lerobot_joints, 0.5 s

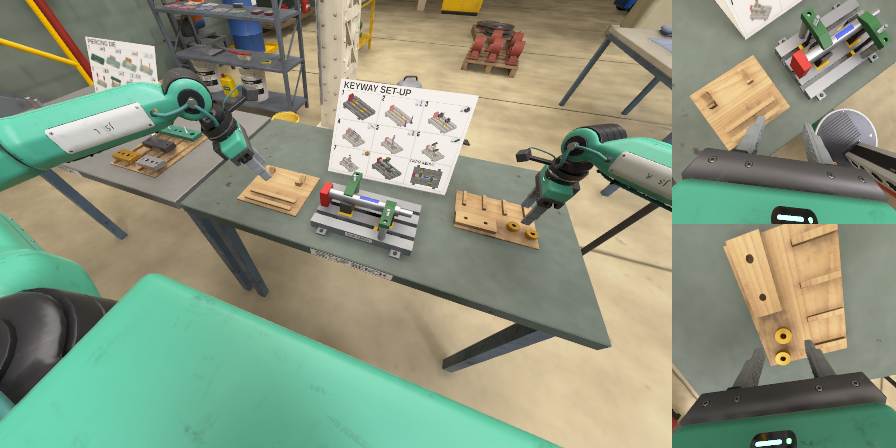R joints 94 39 -102 73 -85 81 -51, 714 -306 83, 0 0 -100, 100 -10 0, 60. L joints 102 83 -95 121 -82 70 -8, 509 374 191, 30 -30 -90, -71 -71 0, 55. Torso joints 634. Base. Camera 126 28 559, 59 23 -78, 36 -93 0
{"right_j1.pos": 93.6, "right_j2.pos": 39.4, "right_j3.pos": -102.5, "right_j4.pos": 73.1, "right_j5.pos": -84.6, "right_j6.pos": 80.8, "right_j7.pos": -51.4, "right_grip.pos": 54, "left_j1.pos": 102.1, "left_j2.pos": 83.1, "left_j3.pos": -95.1, "left_j4.pos": 120.5, "left_j5.pos": -82.3, "left_j6.pos": 69.9, "left_j7.pos": -7.8, "left_grip.pos": 50, "t1.pos": 634.0, "forward.pos": 0.0, "left.pos": 0.0, "turn_left.pos": 0.0}

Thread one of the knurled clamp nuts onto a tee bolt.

{"right_j1.pos": 91.0, "right_j2.pos": 38.9, "right_j3.pos": -102.9, "right_j4.pos": 72.5, "right_j5.pos": -85.8, "right_j6.pos": 78.3, "right_j7.pos": -51.4, "right_grip.pos": 36, "left_j1.pos": 102.1, "left_j2.pos": 83.1, "left_j3.pos": -95.1, "left_j4.pos": 120.5, "left_j5.pos": -82.3, "left_j6.pos": 69.9, "left_j7.pos": -7.8, "left_grip.pos": 50, "t1.pos": 634.0, "forward.pos": 0.0, "left.pos": 0.0, "turn_left.pos": 0.0}
